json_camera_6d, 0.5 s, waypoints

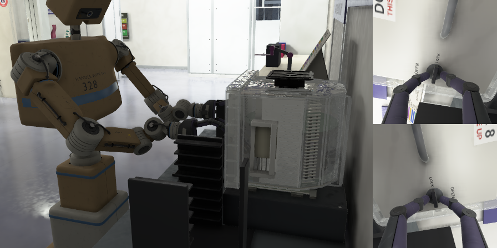R 120 35 1193, 95 7 -31, -10 -86 -50, 20, tips 0 -19 146, 0 18 146. L 206 -41 1439, 95 7 -31, -5 100 6, 21, tips 0 19 146, 0 -18 146. Base. Camera 1455, -2 -96 -29
{"right": {"position": [0.120, 0.035, 1.193], "rotation": [0.305, -0.502, 0.809, -0.098, -0.862, -0.498], "gripper": 0.020, "thumb": [0.000, -0.019, 0.146], "index": [0.000, 0.018, 0.146]}, "left": {"position": [0.206, -0.041, 1.439], "rotation": [-0.309, 0.042, -0.950, -0.054, 0.997, 0.061], "gripper": 0.021, "thumb": [0.000, 0.019, 0.146], "index": [0.000, -0.018, 0.146]}, "base": [0.000, 0.000, 0.000]}

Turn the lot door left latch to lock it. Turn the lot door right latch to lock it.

{"right": {"position": [0.087, 0.032, 1.204], "rotation": [0.305, -0.501, 0.810, -0.097, -0.862, -0.497], "gripper": 0.050, "thumb": [0.000, -0.033, 0.146], "index": [0.000, 0.033, 0.146]}, "left": {"position": [0.173, -0.044, 1.450], "rotation": [-0.310, 0.042, -0.950, -0.054, 0.997, 0.062], "gripper": 0.049, "thumb": [0.000, 0.034, 0.146], "index": [0.000, -0.033, 0.146]}, "base": [0.000, 0.000, 0.000]}
